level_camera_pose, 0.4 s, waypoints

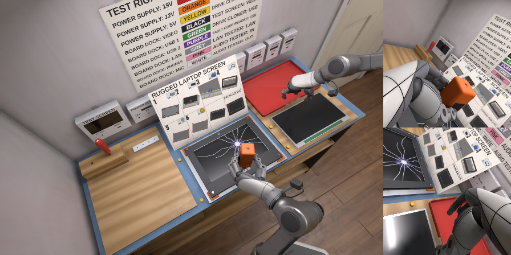R 371 783 606, 12 99 6, -92 8 38, 46, tips 12 8 133, 17 93 134, 6 47 80, -11 43 71. L 111 688 300, 5 35 94, 100 -1 -5, 35, tips 14 -24 134, 25 -75 135, 7 -76 135, -11 -77 131. Base. Camera 1726, -9 85 53, 99 10 0
R593696402512599506408508538046t500500500i500500500m500500500r500500500 L528672325505535594600499495035t500500500i500500500m500500500r500500500 B500500500

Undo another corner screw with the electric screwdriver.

R593696401512599506408509538046t500500501 L561673343536535587593498462021t504457483i498525492m499514496r500507498
